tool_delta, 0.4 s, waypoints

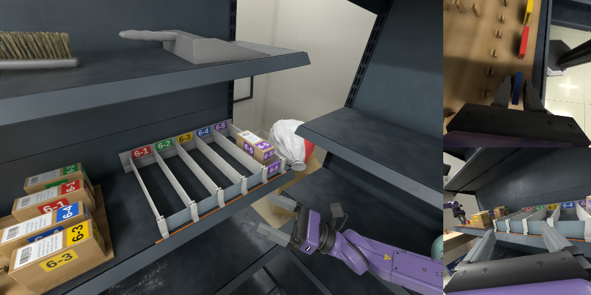R 119 432 334, -90 -15 40, 41 -1 91, 94. L -635 459 53, 43 86 27, 53 0 -85, 28. Base. Head 0 34. Camera 1399, 0 57 82, 100 0 0

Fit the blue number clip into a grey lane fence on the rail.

R500500500500500500500 L500500500500500500492 B500500500
